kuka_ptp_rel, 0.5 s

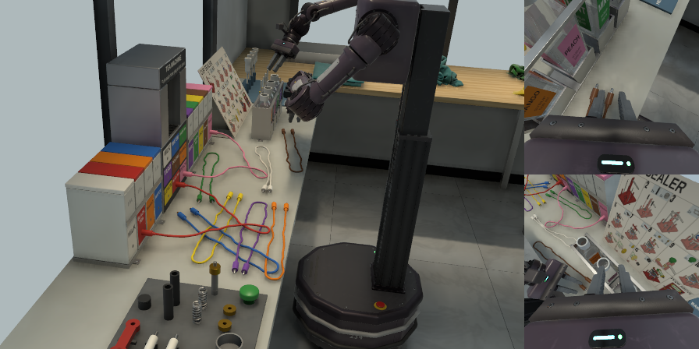R joints 49 100 -65 123 -35 15 68, 442 -302 1014, 43 51 -74, 76 -64 0, 24. L joints 41 8 -86 93 -36 -47 66, 330 -212 835, 22 -52 -82, -92 -39 0, 24. Torso joints 783. Base. Camera 197 1941 1620, 11 -89 -44, -99 -14 5

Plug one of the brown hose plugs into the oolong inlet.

L: PTP_REL {A1 -0.21, A2 0.32, A3 -1.85, A4 -1.88, A5 3.58, A6 1.75, A7 -2.24}
L: GRIP(30.3)
